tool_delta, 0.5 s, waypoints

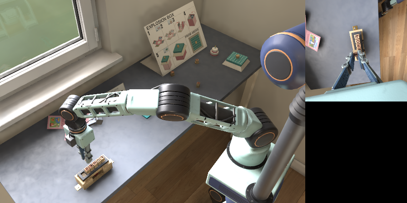R -263 979 659, 0 100 0, 77 0 -64, 15. Base. Camera 1108, 0 71 70, 100 0 0

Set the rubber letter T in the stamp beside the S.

R459511513500499510485 B500500500
